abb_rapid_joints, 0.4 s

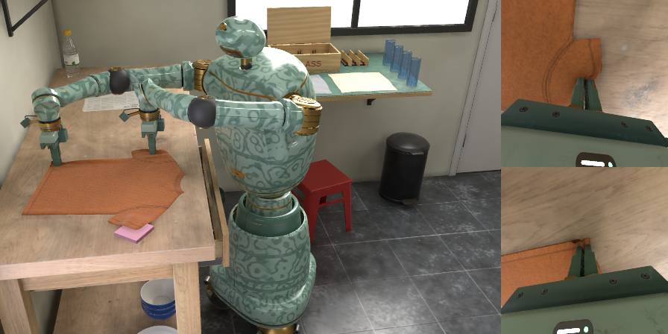R joints 106 31 -88 49 -128 114 21, 674 -317 894, 0 1 -100, -65 -76 -1, 3. L joints 115 -20 -95 76 133 -101 86, 396 -179 895, 1 1 -100, -65 -76 -1, 5. Torso joints 202. Base. Camera 1245 1217 1737, -60 -63 -49, -73 68 1
T_ROB_R: MoveAbsJ [106.2,31.5,-87.9,49.4,-127.8,113.7,20.9], vmax, fine, tool0;
T_ROB_R: g_MoveTo 3.4;
T_ROB_L: MoveAbsJ [115.3,-20.0,-95.5,76.0,132.9,-101.3,85.7], vmax, fine, tool0;
T_ROB_L: g_MoveTo 4.6;
Set_torso [202.5];
Set_base [0.0,0.0,0.0];

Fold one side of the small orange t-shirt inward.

T_ROB_R: MoveAbsJ [107.1,30.9,-88.3,48.7,-127.7,114.6,20.3], vmax, fine, tool0;
T_ROB_R: g_MoveTo 2.5;
T_ROB_L: MoveAbsJ [117.4,-19.0,-94.3,76.2,135.4,-103.0,85.8], vmax, fine, tool0;
T_ROB_L: g_MoveTo 6.6;
